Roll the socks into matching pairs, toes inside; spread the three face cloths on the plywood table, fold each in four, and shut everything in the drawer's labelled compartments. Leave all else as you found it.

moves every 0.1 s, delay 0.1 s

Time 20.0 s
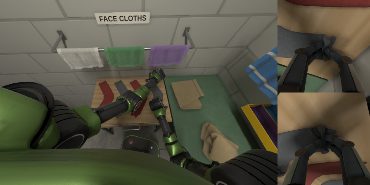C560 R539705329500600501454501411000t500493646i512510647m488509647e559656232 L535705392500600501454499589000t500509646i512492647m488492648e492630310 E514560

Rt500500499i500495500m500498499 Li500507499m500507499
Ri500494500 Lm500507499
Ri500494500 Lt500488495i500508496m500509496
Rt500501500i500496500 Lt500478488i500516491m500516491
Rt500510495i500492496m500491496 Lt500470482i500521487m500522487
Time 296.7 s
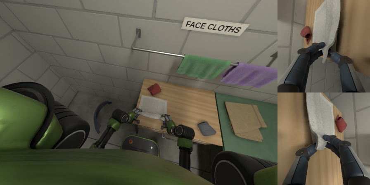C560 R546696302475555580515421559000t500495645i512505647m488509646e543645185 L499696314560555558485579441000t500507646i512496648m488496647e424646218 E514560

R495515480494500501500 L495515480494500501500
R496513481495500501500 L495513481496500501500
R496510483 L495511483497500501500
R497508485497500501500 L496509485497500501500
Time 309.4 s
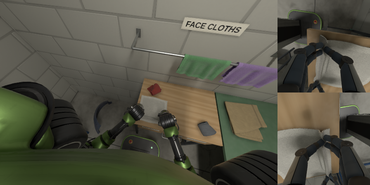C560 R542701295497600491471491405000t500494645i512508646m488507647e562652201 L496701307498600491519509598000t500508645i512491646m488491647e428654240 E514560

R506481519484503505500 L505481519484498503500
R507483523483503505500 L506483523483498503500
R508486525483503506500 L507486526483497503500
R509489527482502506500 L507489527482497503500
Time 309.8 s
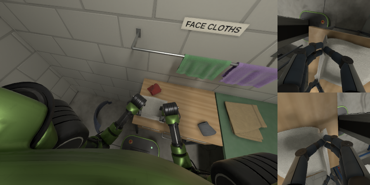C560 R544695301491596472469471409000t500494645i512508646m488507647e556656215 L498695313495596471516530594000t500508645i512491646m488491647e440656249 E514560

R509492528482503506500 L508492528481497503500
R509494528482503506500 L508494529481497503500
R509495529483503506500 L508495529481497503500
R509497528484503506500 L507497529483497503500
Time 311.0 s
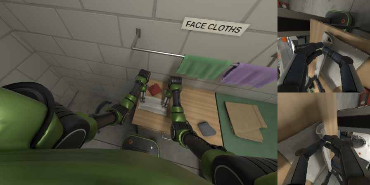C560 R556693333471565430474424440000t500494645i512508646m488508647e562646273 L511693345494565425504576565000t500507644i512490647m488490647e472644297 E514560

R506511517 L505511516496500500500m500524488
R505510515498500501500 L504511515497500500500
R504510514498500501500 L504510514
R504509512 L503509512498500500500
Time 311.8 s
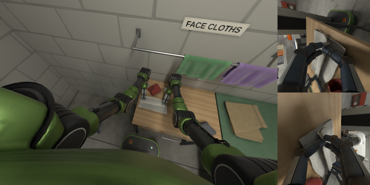C560 R559699342468559426477419446000t500494645i512508646m488508647e565637288 L513699354495559420504581559000t500507644i512490647m488490647e478634312 E514560

hold
L499499499500500500500
L499499499
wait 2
R500496498t500522487i500483491m500481490 L499497498t500478487i500518491m500521489
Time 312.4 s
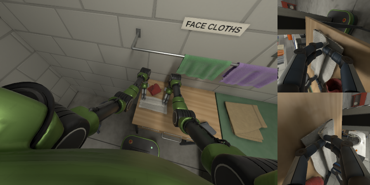C560 R559700343468559426477419446000t500494645i512508646m488508647e565636290 L513700355495559419504581559000t500507644i512490647m488490647e479632313 E514560

R499494497t500506495i500496497m500495496 L499495497t500494495i500505496m500507495
R499493496t500487500i500511500m500511499 L499494496t500512500i500490499m500491498
R499494496t500480501i500517501m500517500 L499494496t500519501i500485500m500485499
R499495497t500478502i500518501m500519501 L500495497t500521503i500483501m500483501
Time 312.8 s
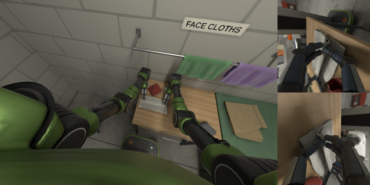C560 R559699342468559426476419446000t500492644i512510646m488509646e565636289 L513699354495559419504581559002t500508643i512489646m488489646e478633312 E514560

R499496497t500487501i500511501m500512501 L500496497t500513502i500490501m500489501
R498496497t500496500i500504500m500504500 L500496497t500504500i500496500m500496500
R498496497 L499496496t500501500
R498496497 L499496496m500501500
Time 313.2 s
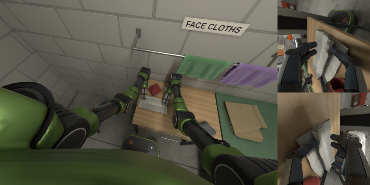C560 R559698341468559426476419446035t500473645i512525647m488526647e565637288 L513698353495559419504581559035t500526645i512474646m488474646e478634312 E514560

R499496497 L499496496
R499496497 L500496497
R499496497 L500496497t500499500
R499497497 L500497497
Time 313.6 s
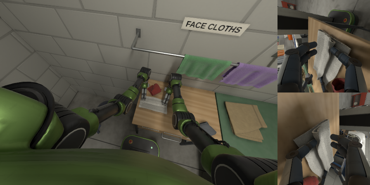C560 R559697341468559426476419446035t500474645i512525647m488526647e564638287 L513697353495559419504581559035t500527646i512475646m488475646e477635310 E514560

hold
hold
L499499499
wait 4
L499499498
R499498498
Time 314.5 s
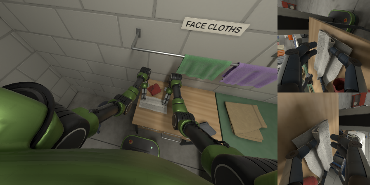C560 R559696340468559426476419446035t500474645i512525647m488526647e564638286 L513696352495559419504581559034t500526645i512475646m488475646e477635310 E514560

hold
hold
hold
R501499502i500499500 L501499502t500498500i500503500m500502500
R502499506t500504499i500496499m500496499 L501498505t500496499m500503500
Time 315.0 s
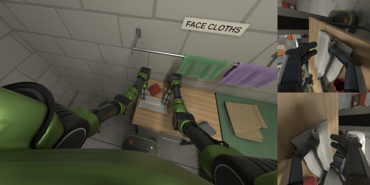C560 R558696340468559426476419446035t500474645i512525647m488526647e564638286 L513696352495559419504581559034t500526645i512475646m488475646e477636310 E514560

R502498508501500499500t500502500i500498500m500497500 L502497507502500500500t500499500i500502500m500502500
R502496507503500498500t500506499i500496499m500495499 L501495507504500500500t500495499i500503500m500503500
R501492503508499496500t500499500i500501500m500501500 L500492503510501499500t500501500i500500501m500499500
R500489500514499494500t500499500i500500501m500501500 L499488498515501499500m500499500
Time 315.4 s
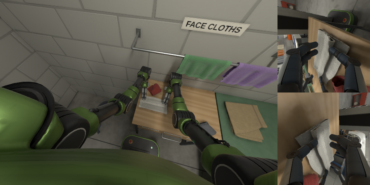C560 R559696342469560427476420445029t500476645i512523646m488523646e564637288 L513696354495560420504580560029t500523645i512477646m488478646e478634311 E514560

R499489497517498493500t500498501i500501501 L498488493519502498500i500499500
R498491495519498493500 L497491491520502498500
R497495493519497493500 L497495490520503497500
R497498491519497492500 L497498490520503498500
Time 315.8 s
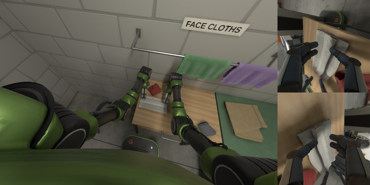C560 R559693343474574438472433431031t500476646i512523647m488523646e563643279 L513693353494575434506567574030t500524645i512477647m488477646e474641301 E514560

R497499489519497492500 L497499489520503498500
R497500487519497493500 L497500487520503498500
R497501486519497493500 L497501487520503497500
R496501486519497493500 L497501487520503497500
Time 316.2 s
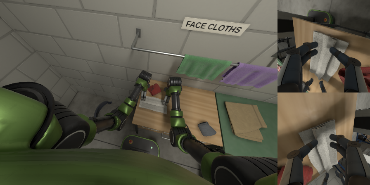C560 R559693341482587453469450419031t500476646i512523647m488523646e560649265 L512693351494587450510550586030t500524645i512477647m488477646e469648288 E514560

R497502488519497493500 L497502489520503497500
R497503490519497493500 L498503491520503497500
R498504492519497493500 L498504492520503497500
R498504493519497494500 L498505493520503496500
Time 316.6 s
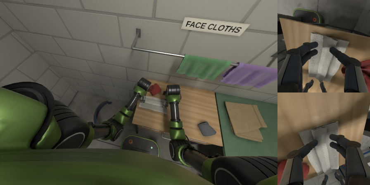C560 R558694337492597476470475408031t500476646i512523647m488523646e559653250 L512694348496597475514525596030t500524645i512477647m488477646e463652276 E514560

R499505493518497494500 L498505494519503496500
R499505494517497495500 L498505494517503496500
R499504495514498496500 L498504495514502497500
R499504497511498497500 L499504496511502498500
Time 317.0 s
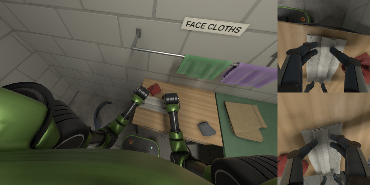C560 R558695336498600494471494404031t500476646i512523647m488523646e560654236 L511695347499600494518506598030t500524645i512477647m488477646e456654264 E514560

hold
hold
hold
hold
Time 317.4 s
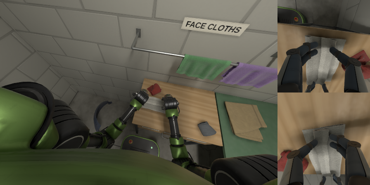C560 R553700330502600506473506404031t500476646i512523647m488523646e554657225 L506700341501600506521494598030t500524645i512477647m488477646e446657255 E514560

hold
R500501498 L499501499
R499503498 L499503500
R499506498499501500500 L499506500499500500500
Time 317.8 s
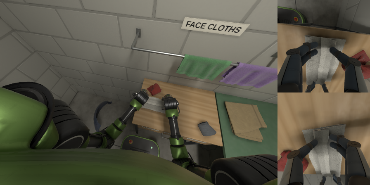C560 R558697335502600506474506404031t500476646i512523647m488523646e560654230 L511697347501600506520493598030t500524645i512477647m488477646e452654260 E514560

R499507498 L500507500
R499507497498500500500 L500508501498500500500
R500507497 L500507501
R500506497498500501500 L500506500
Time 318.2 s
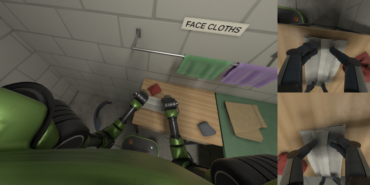C560 R553702329502600505472505404031t500476646i512523647m488523646e554657224 L506702342501600505521495598030t500524645i512477647m488477646e447657255 E514560

R500505498 L500504499499500501500
L500503499t500500501
hold
hold
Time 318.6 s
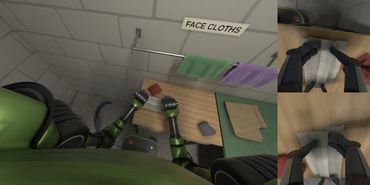C560 R553704329501600503472503404030t500476646i512523647m488523646e554657224 L506703342501600504521496598031t500525645i512477647m488477646e447657256 E514560

hold
R500500500t500505500i500495500m500497501 L499502500501500499500t500495500i500504500m500504500
R500499502500500499500i500494500m500496501 L500501501503500499500t500494500i500505500
R500499503t500506500i500494500m500495500 L500500502t500494499m500505500
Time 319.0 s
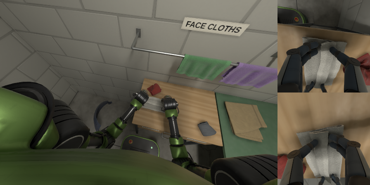C560 R553704329501600503472503404027t500478646i512522647m488522647e554657224 L506704342501600505521495598028t500523646i512478647m488478646e447657256 E514560

R501499503t500506500i500494500m500494500 L500500503t500494500i500505500m500505500
R501500503t500506500i500494500m500494500 L500500503t500494500i500505500m500505500
R501500503t500506500i500493500m500494500 L500500504i500505500m500505500
R501500503t500506499i500493499m500494499 L500500503t500494500i500505500m500505500
